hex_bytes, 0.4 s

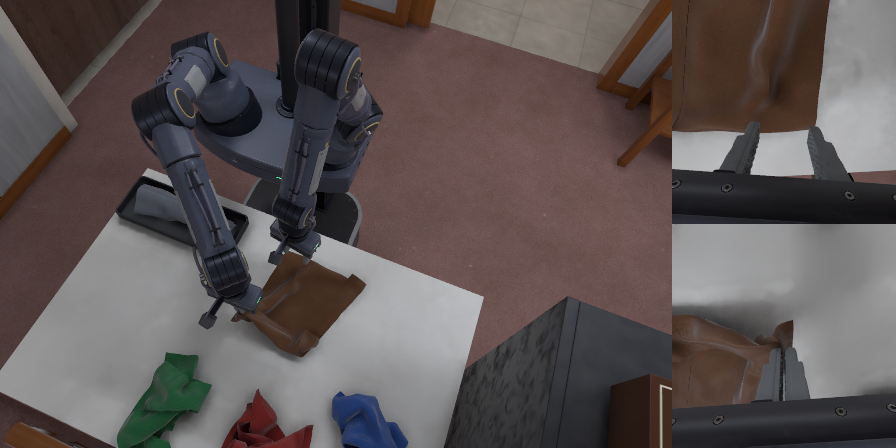R -169 1063 348, 0 100 0, -93 0 37, 3. L -47 1079 491, 0 100 0, -86 0 52, 48. Base. Camera 1940, 4 88 47, 100 -5 0

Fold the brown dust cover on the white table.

800800800800800800FFF7ED8288DC800800800913800800800
